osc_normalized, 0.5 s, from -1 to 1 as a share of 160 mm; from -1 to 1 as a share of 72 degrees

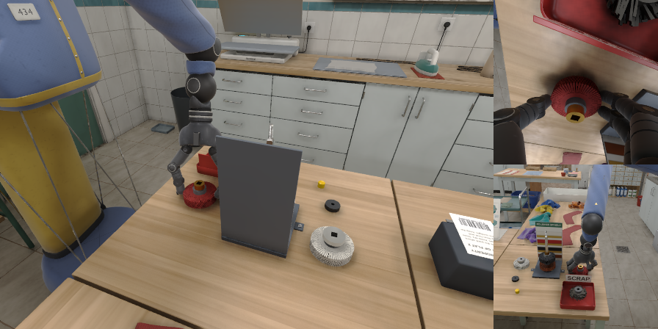R 714 -225 32, 5 -37 -93, 99 16 -1, 82, tips 0 -53 177, 15 50 178, -15 52 178. Camera 951 -726 460, -18 82 -54, 98 22 1

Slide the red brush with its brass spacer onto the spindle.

[-0.003, 0.003, 0.044, 0.000, 0.000, 0.000, 0.12, 0.000, 0.000, 0.000, 0.000, 0.000, 0.000, 0.000, 0.000, 0.000]
